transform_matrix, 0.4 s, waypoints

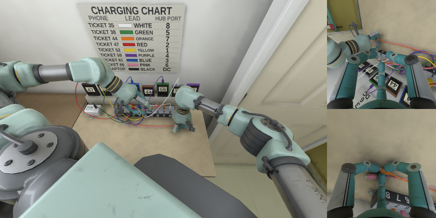R 445 173 1, 0 0 -100, -46 89 0, 13, tips 0 -14 132, 13 7 133, -12 8 132. L 344 303 175, 32 -53 -79, -79 32 -53, 25, tips 0 20 146, 18 -10 147, -18 -10 147. Base. Head 33 50. Camera 89 46 598, 54 35 -77, 55 -84 0
right matrix: -0.890 -0.457 0.000 0.445 -0.457 0.889 0.004 0.173 -0.002 0.003 -1.000 0.001; gripper: 0.013; thumb: 0.000 -0.014 0.132; index: 0.013 0.007 0.133; middle: -0.012 0.008 0.132
left matrix: -0.526 -0.790 0.316 0.344 -0.790 0.315 -0.526 0.303 0.316 -0.526 -0.789 0.175; gripper: 0.025; thumb: 0.000 0.020 0.146; index: 0.018 -0.010 0.147; middle: -0.018 -0.010 0.147
base: 0.000 0.000 0.000
head: 0.577 0.873

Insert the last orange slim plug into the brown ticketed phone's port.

right matrix: -0.890 -0.456 -0.003 0.445 -0.456 0.890 -0.002 0.170 0.003 -0.001 -1.000 0.000; gripper: 0.009; thumb: 0.000 -0.012 0.132; index: 0.009 0.005 0.132; middle: -0.010 0.006 0.132
left matrix: -0.526 -0.789 0.316 0.344 -0.789 0.316 -0.526 0.302 0.316 -0.526 -0.789 0.174; thumb: 0.000 0.021 0.147; index: 0.017 -0.010 0.147; middle: -0.019 -0.010 0.147
head: 0.574 0.873
